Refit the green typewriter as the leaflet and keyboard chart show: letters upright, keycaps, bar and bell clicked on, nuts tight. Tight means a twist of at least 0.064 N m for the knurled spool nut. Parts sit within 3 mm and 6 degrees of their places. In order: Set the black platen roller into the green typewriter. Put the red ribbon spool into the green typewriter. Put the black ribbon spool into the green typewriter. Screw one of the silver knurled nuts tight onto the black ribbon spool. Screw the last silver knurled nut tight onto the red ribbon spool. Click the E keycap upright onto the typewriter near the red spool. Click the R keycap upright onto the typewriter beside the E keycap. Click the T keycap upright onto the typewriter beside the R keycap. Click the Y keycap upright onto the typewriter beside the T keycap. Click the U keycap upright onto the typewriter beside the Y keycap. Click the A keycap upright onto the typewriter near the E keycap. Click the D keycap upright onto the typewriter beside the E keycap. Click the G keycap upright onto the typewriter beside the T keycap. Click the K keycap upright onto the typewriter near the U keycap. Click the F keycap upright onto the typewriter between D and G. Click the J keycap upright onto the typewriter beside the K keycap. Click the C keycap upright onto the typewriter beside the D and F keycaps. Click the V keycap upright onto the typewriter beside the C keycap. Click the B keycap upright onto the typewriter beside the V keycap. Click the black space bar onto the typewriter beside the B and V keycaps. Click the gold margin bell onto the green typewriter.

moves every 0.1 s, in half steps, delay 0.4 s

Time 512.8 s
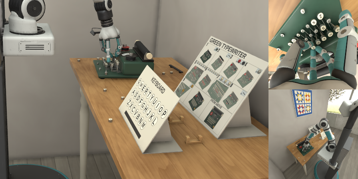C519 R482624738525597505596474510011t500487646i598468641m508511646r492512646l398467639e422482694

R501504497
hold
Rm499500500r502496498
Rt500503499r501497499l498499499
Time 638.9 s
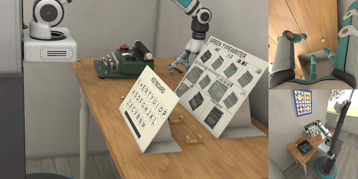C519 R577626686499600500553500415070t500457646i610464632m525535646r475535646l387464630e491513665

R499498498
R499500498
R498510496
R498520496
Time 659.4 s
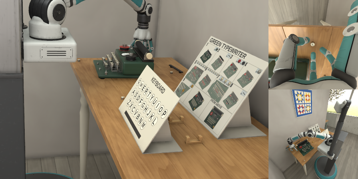C519 R518637798500600500580500440044t500470647i613464629m517524647r482525647l388464630e466536719

Rt500511500m493490500r507491500
Rt500507500m493490500r507490500
R497500499t500506500m497495500r504495500
Rt500503499m498497499r502497499
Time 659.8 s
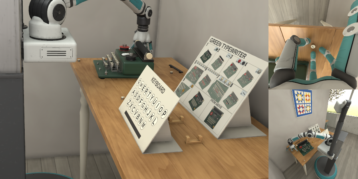C519 R518641798500600500582500442035t500475647i613464629m515521647r485521647l388464630e466538719

Rt500505498i498500502m498498498r502498498l500499500
Rt500505497i495501505m497497497r503497497l503501503
Rt500506497i494502505m497496497r503496497l505502504
Ri494502505m497496498l505502505
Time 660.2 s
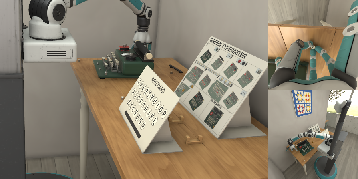C519 R518641798500600500582500442013t500485647i613464629m508511647r491511647l388464630e466538719

R498494496t500505498i495502504r503496498l504501503
R498472496i494502505l505502504
R498440494501498497500
R490406491502490495500i496501503l504501503
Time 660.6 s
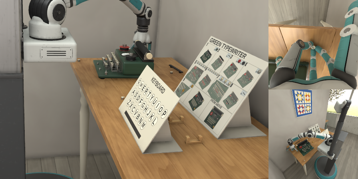C519 R518642798500600500582500442011t500487647i609464632m508511646r492511647l391464632e466538719

R480388484501482493500i499500500l503501502
R467386473500476489500
R452396459500474489500i499500500
R433424446500474489500i496501502l502501501
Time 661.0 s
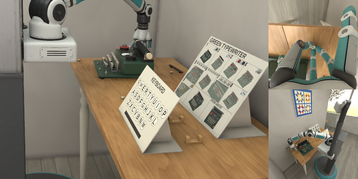C519 R518636798500600500582500443011t500487647i603467638m508511647r492511647l396467637e465534718

R420456434497474488500
R413482424497472488500
R411498414497472488500t500505497l502500501
R418506400496472486500
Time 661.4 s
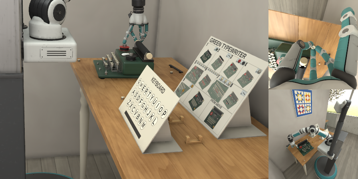C519 R511613793508600502590494457011t500487647i601467638m508511647r492511647l399467639e457511710

R429508389496470486500
R444508380495470487500
R461510373493472488500
R474514372493472488500
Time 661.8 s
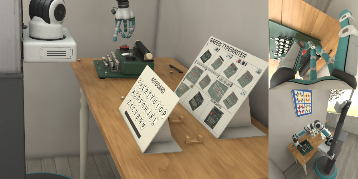C519 R494608777516599504596485476011t500487647i597468640m508511647r492511647l401468640e444492697

R483520373492472486500
R486536386493478488500
R490554411496484491500
R495562443496490495500
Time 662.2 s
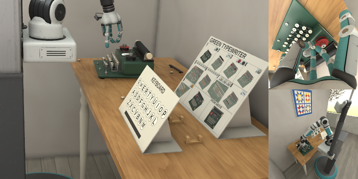C519 R482610752526596506597474499011t500487647i597468640m508511647r492511647l403468641e434480680

R497558473m496497498
R498538490
hold
R498500496
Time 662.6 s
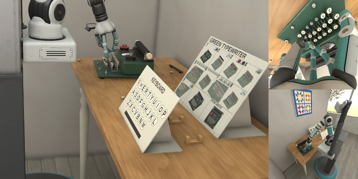C519 R479617728533594507593466516011t500487647i597468640m508511647r492511647l403468641e430476671

hold
hold
R502502499
R502506499
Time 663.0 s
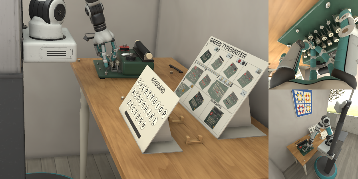C519 R479626725533594506592466518011t500487647i597468640m508512647r492511647l403468641e434478676

R499506498
R499506498
R499506498502500499500
R501506497
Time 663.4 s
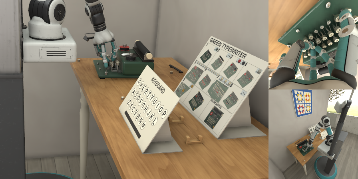C519 R479626725534594506592466518011t500487647i597468640m508512647r492511647l403468641e434479677

R501506497m497496497r503498498
hold
R501502497
hold
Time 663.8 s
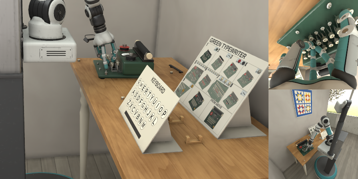C519 R479628725534594507592466518011t500487647i597468640m508512647r492511647l403468641e435479678

hold
R501502497501502502500t500502499m498498499r501499500
Rt500499500m500500501r499500500
Rm500501500r499501500
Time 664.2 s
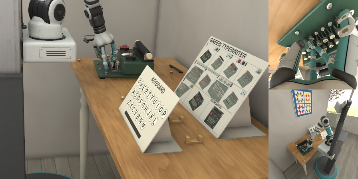C519 R479629725534594507592465518011t500487647i597468640m508511647r492511646l403468641e435480679

Rt500499500m500501500
R501502497498498501500t500498500m500502499r499502500
Rt500497500m501502499r498503500
R501502497500498500500t500495501m502504500r496505501
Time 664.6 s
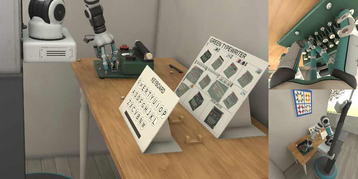C519 R479629725534594507592465517011t500487647i597468640m509512647r492511646l403468641e435479679

Rt500494501m503505500r496506501
Rt500493502r495507503
Rt500493502m502504501r495507503
Rt500493503r495508504
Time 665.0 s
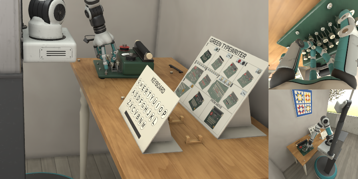C519 R479629725534594506592466518012t500486646i597468640m509512646r492510645l403468641e435480679

R501494497t500498502i515495489m500500501r497505503l485495488
R497474497t500501502m498498501r500501503
R494464492499500503500t500503501m497497500
R499478483498500512500t500505500i505499496m497496500r502497501
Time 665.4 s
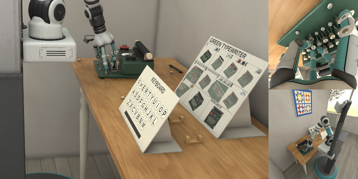C519 R478629725534594507592465519016t500485645i597468640m512515646r491511644l403468641e435480679

R504496479496502517500t500505500m497496500r503496500
R505502487498502512500m497496500r503495500
Rt500501499m499499499r501499499l499500500
Rt500504498i498500501m497496498r503496498l500500501
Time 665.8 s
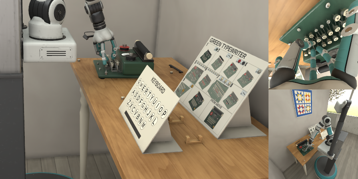C519 R478624724532594506593467519016t500486647i612463630m510514647r490513647l389464630e432478674

Rt500501500i499500500m498498500r501499500l500500501
R498498501500508500500t500500501i501500499m498497500r501499500
R491502510500536500500m499499500
R485504522500562500500l499500499
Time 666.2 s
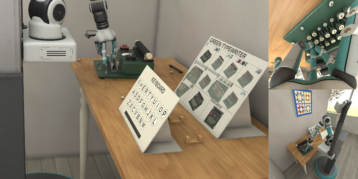C519 R478624722526597505595474518007t500490646i613463629m508510646r493509647l387463628e434477672

R483506527500572500500
R485506522500564500500
R495506509500538500500
R504506498
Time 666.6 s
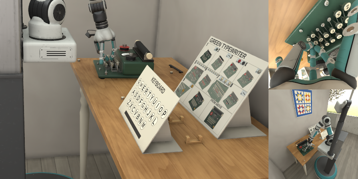C519 R477625723526597500597474501005t500490647i613463629m507508647r493508647l389464631e434478674

R507504495
R507502495500496500500
R507500495500490500500
R506500493500482500500
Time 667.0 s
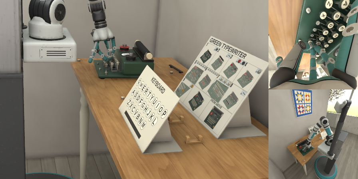C519 R475626727524596490590474465005t500490647i613463629m507508647r493508647l389464631e435481682

R507500491500470500500m499500500r502501500
R507498491500464500500
R504494494502476499500m498501501r502502501
R501490493500482500500r501501501
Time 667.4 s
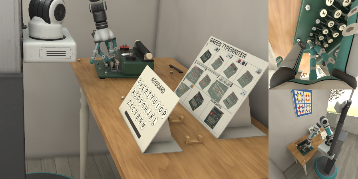C519 R477627726525597492592474470004t500490647i613463629m507508646r493507646l389464631e436481682

R502486480500458500500r501500500
R503486472500440500500m499500499
R502490480500458500500
hold
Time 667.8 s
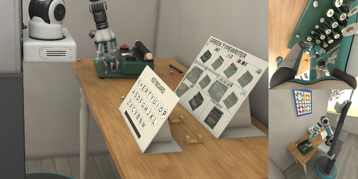C519 R478626725526596497596474489005t500490647i613463629m507508647r493508647l389464631e435480679

hold
hold
hold
R497504508500522500500
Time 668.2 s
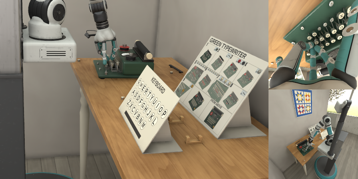C519 R478624721526597505595474519005t500490647i613463629m507509647r493508647l389464631e434477672

R494510518500540500500
R496512517500530500500
R499508507
R498504501
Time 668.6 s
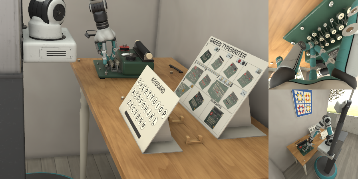C519 R478624722526597504595474517005t500490647i613463629m507509647r493508647l389464631e434477672

R498502496502494499500
R499502494502466499500
R501502491500438500500
R501502491500438500500m498499500
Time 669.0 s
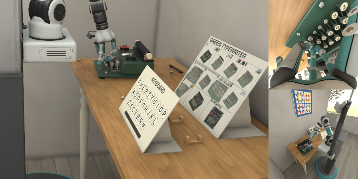C519 R478626725526597499597474500005t500490647i613463629m507509647r493508647l389464631e435479678

R501502493501464502500
R500500496m498499499r502500499
R499498498m497499499
R499492494500512500500
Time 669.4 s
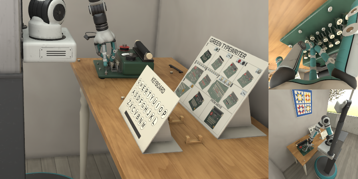C519 R478627724525596507592474528005t500490647i613463629m507509647r493508647l389464631e435478676

R503484486500532500500m498499499r501500500
R503484481500536500500m499499499
R502490488500520500500
Rm499500500
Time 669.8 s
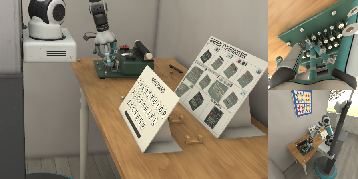C519 R478626724524597510590474536005t500490647i613463629m507508647r493508647l389464631e435478674

hold
hold
hold
hold
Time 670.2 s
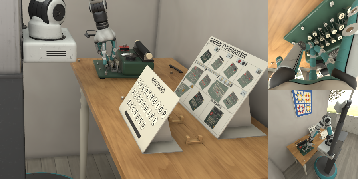C519 R478624721525597505595474519005t500490647i613463629m507508647r493508647l389464631e433477672

R499500498
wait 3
R498504510500506500500
R497510519500510500500
R497512514500508500500
R499508507
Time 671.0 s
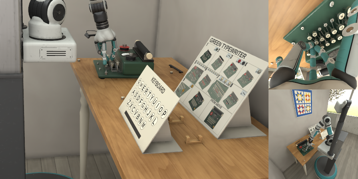C519 R478624721525597505595474519005t500490647i613463629m507509647r493508647l389464631e434477672

R498504501
R499502498500498500500
R498502496500488500500m499499499
R500502496500480500500
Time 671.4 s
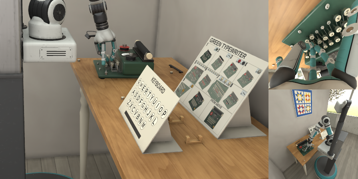C519 R478626724526597504596474514005t500490647i613463629m507509647r493508647l389464631e435479676

R500502496500484500500m499499499
R498502496500492500500r503500500
R498498496m498499499
R500494496500502500500
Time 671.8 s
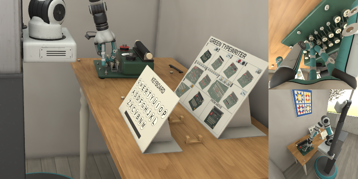C519 R478626725526597505595474517005t500490647i613463629m507509647r493508647l389464631e435479676

R503488488500508500500r503500499
R504484479500510500500m499499499r501500499
R501488482
R499494492500502500500
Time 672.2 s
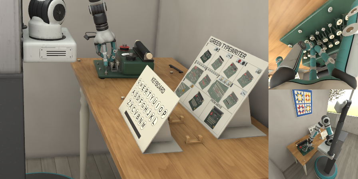C519 R478626724525597506593474524005t500490647i613463629m507509647r493508647l389464631e435478675

R499498498
hold
R500500500
R499504507
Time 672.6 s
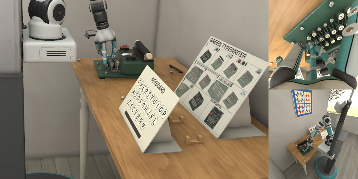C519 R478624722526597505595474519005t500490647i613463629m507508647r494508647l389464631e434477672

R496510515
R497510514
R499508507
R500508500
